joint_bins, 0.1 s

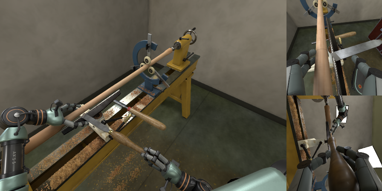R joints -48 1 120 -59 48 58, 317 -89 1117, 75 64 14, -9 -12 99, 12, tips 0 -15 143, 12 13 145, -12 15 146. L joints 21 15 96 -118 89 -148, 575 152 1135, 30 -72 -62, -94 -35 -5, 90, tips 0 54 146, 12 -53 147, -12 -53 147. Torso joints 896. Base. Head -17 46. Camera 129 -23 1659, 66 -21 -72, -29 -96 0

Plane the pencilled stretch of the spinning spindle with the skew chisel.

128 128 128 128 128 128 1 128 128 128 128 128 128 128 128 128 128 128 128 128 128 128 151 128 128 128 128 128 128 128 128 128 128 128 128 128 128 128
